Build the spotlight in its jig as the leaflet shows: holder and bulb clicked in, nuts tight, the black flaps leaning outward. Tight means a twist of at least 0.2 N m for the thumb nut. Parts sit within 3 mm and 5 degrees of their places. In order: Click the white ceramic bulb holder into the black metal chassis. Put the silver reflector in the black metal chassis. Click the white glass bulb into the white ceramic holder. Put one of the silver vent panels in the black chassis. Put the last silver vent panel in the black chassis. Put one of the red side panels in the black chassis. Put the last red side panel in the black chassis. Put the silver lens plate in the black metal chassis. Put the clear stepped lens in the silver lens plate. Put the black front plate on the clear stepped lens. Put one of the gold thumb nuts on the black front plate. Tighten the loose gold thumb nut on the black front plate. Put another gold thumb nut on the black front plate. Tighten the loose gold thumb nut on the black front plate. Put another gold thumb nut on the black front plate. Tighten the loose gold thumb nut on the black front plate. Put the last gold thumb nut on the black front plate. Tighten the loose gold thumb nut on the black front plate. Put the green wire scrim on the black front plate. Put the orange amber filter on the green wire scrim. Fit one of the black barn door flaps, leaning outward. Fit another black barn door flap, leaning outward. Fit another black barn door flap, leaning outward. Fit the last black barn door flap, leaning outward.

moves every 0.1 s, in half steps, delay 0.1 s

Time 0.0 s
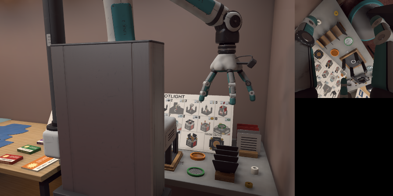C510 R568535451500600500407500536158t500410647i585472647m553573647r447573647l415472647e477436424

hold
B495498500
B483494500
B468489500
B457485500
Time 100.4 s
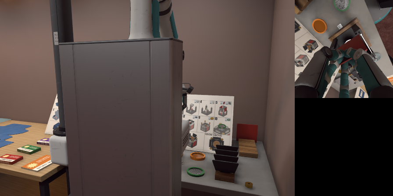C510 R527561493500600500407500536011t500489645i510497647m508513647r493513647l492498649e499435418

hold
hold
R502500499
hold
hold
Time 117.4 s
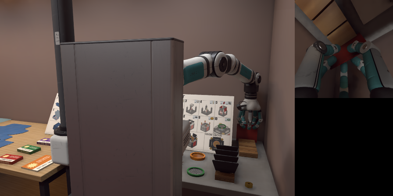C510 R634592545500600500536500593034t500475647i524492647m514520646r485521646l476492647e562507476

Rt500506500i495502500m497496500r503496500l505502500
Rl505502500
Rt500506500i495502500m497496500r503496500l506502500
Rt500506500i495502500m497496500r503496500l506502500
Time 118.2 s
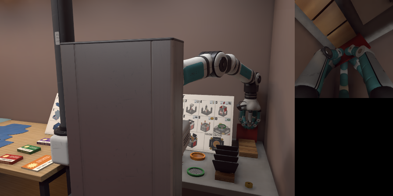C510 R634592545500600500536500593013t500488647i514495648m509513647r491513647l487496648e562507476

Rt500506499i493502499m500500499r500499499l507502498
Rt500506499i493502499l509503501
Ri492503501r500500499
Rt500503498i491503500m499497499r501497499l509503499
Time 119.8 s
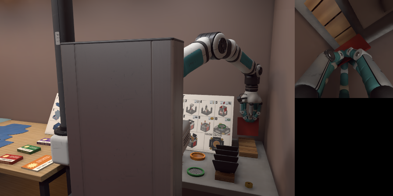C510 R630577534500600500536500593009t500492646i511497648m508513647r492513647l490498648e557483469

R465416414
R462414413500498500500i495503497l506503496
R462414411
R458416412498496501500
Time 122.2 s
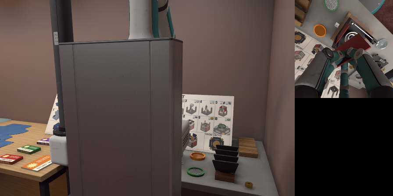C510 R521555496501600499420501560009t500492645i511498647m508513647r492513647l489498648e498435414

R402526545501462504500
R423520537502470501500
R445514527502480501500
R471506514501490504500
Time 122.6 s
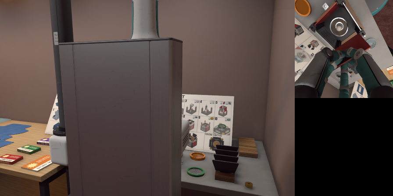C510 R502560504501600500408501539009t500492645i511498647m508513647r492513647l489498648e499436423

R491502505501496502500
R500500500
hold
R502498499501500502500
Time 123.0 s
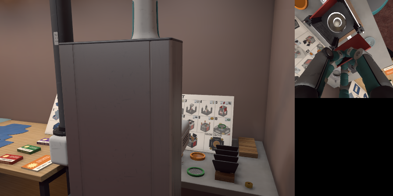C510 R499561506501600500407501536009t500492645i511498647m508513647r492513647l489498648e499436425

hold
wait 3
Rt500502499l503505497
R505498497
hold
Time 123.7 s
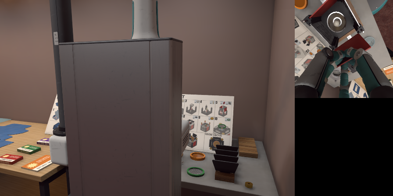C510 R499561506500600500407500536009t500491645i511498647m508513647r492513647l489498648e499436425

hold
hold
hold
hold
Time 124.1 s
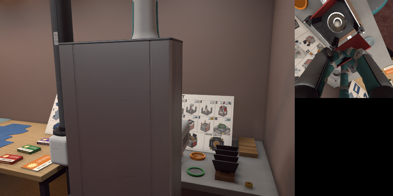C510 R500561506500600500407500536009t500491645i511498647m508513647r492513647l489498647e499436425

hold
hold
hold
hold
hold
Ri498504498
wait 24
R501504498496502501500
R503508497495504503500
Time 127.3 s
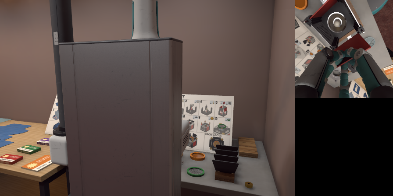C510 R500561506500600500407500536009t500491645i511498647m508513647r492513647l489498647e499436425

R504508499
R504508499498500501500
R501508498
R499510498
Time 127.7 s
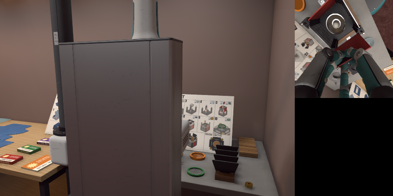C510 R500564506499600497407500537009t500491645i511498647m508513647r492513647l489498647e499436429

R501510498
R501510498
hold
R501500498
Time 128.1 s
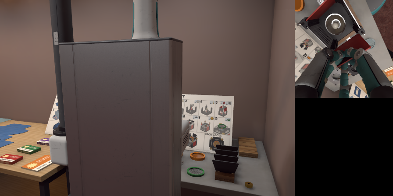C510 R500566506499600497407500537009t500491645i511498647m508513647r492513647l489498647e499437430

Rl503505498
hold
hold
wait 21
R501508498
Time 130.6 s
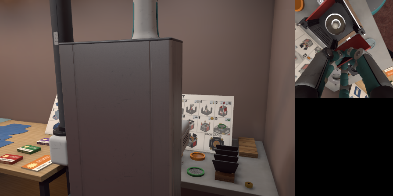C510 R500566506499600497407500537009t500491645i511498647m508513647r492513647l489498648e499437431

R501520498
R501534498
R501544498
R501552498
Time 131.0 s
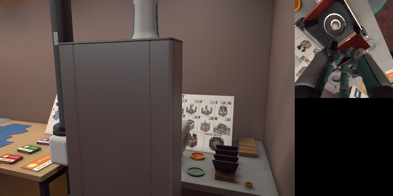C510 R500572505499600497407500537009t500491645i511498647m508513647r492513647l489498648e499437434

R501556498
R501554498
R501548498
R501536498
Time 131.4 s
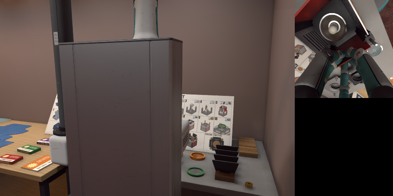C510 R500584506499600497407500537009t500491645i511498647m508513647r492513647l489498648e499440444

R501526498
R501516498
R501508498
hold
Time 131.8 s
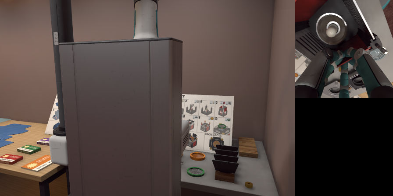C510 R500589506499600497407500537009t500491645i511498647m508513647r492513647l489498648e499442450

Rt500501499i498504498
hold
hold
hold
hold
hold
hold
hold
Rt500502499
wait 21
Ri497504498
hold
hold
hold
hold
hold
hold
hold
hold
hold
hold
hold
hold
hold
Rt500501499i498504498
Rt500496500i503502499m500498498r500498498l497503499
Rt500487501i511499500m504503499r496503499l488500500
Rt500482501i516497501m506507500r493506500l482498500
Rt500486501i515497501m507507500r493506500l484497500
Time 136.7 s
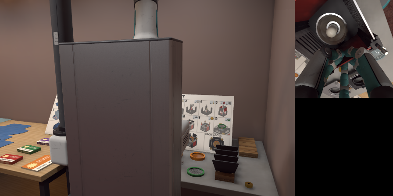C510 R500589506499600497407500537014t500487645i514497646m508514646r492514646l487498647e499442450

Ri508497501m505505501r495505501l490496500
Rt500499501i502498500r498502501l494496501
Ri499499499m501500500l495496501
Rl496496501
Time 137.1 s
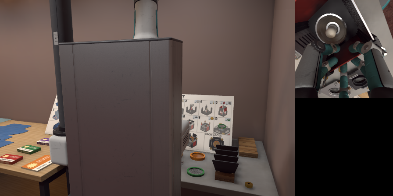C510 R500589505499600497407500537035t500473646i527494647m515520647r485520647l476494646e499442450

Rt500501500i498499500l497497501
R502494499t500501500m499500500l498498501
R502470499l499500501
R499448498l500500501
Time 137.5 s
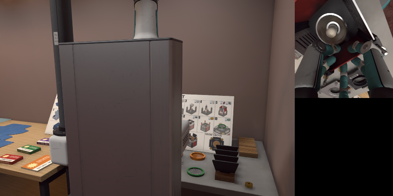C510 R500589505499600497407500537034t500474646i525493647m515520646r485520647l474490647e499442450

R501440496l502502500
R501448496t500501500i499500499l503502499
R502470499
Ri499500500
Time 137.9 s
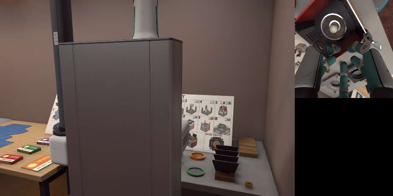C510 R500577505499600497407500537033t500475646i524493646m514520646r485520647l476491647e499438439

hold
Rl500501500
R500492500t500497500i502499500m502502500r499502499l498500500
R497472505t500494500i506498500m504505500r497505499l494499500
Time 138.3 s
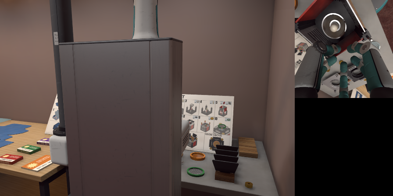C510 R500577506499600497407500537033t500476646i523493647m514520646r485520647l476492646e499438439

R492458517t500491500i509497500m506507500r495508500l491497500
R483462538t500490500i511496500m507509500r494509500l490497500
R474476557t500489500i511496500m507510500r493510500l489496500
R470492566t500489500i511496500m507510500r493510500l489496500
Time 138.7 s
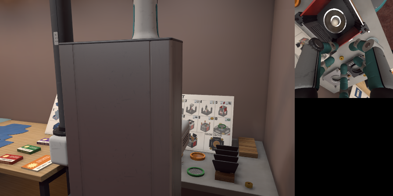C510 R497570512499600497407500537053t500465646i533490647m520528646r480528646l467490646e498439440

R470504568502498499500t500489500i511496500m507510500r493510500l489496500
R470514566t500489500i511496500m507509500r493509500l489496500
R469518564t500489500i511496500m507509500r493509500l489496500
R469520564t500489500i511496500m507509500r493509500l488496500
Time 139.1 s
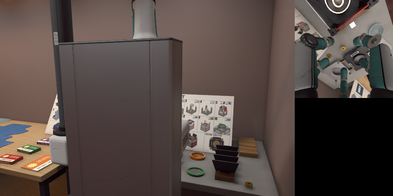C510 R490571526499600497407501536081t500451646i546485647m529539646r472539646l454485646e496443452

R471522564502498501500t500489500i512496500m507510500r493510500l488497500
R471524564t500489500i512497500m507510500r493510500l488497500
R471526562t500489500i511497500m507510500r493510500l489497500
R471528562t500489500i511497500m507510500r493510500l489496500
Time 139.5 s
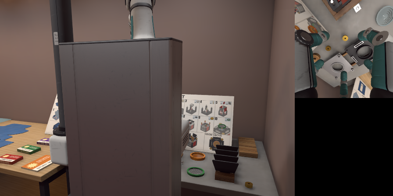C510 R484577541499600497406500535110t500437646i560481647m537551647r463551647l440481647e493450465

R471528562504500499500t500489500i511496500m507509500r493509500l489496500
R471528562504498499500t500489500i511496500m506509500r493509500l489496500
R470528560t500489500i511496500m506509500r493509500l489496500
R473530561t500489500i511496500m507509500r493509500l489497500
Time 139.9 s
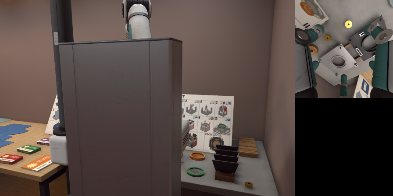C510 R477583555500600498406500535138t500423647i573476647m545562647r455562647l427476647e489460477

R473530561t500488500i511497500m507509500r494509500l490497500
R472532559t500493500
R472532557504498501500l497499500
R474536557
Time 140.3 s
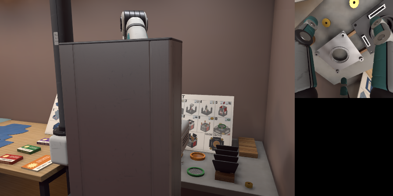C510 R471590568500600498406500534158t500410647i586472647m553573647r447573647l415472647e486472487

R475538554i499500500
R480540543
R487534528502500499500
R495520512
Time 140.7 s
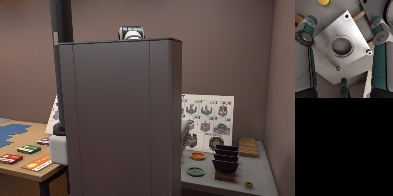C510 R466599579500600499406500534158t500410647i585473647m553573647r447573647l414472647e483484494

R498506501
hold
hold
hold
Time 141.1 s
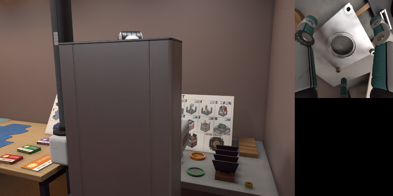C510 R465601580500600500406500534158t500410647i585472647m553573647r447573647l414472647e483485494

R501504498
R501512498
R501522498
R501528498
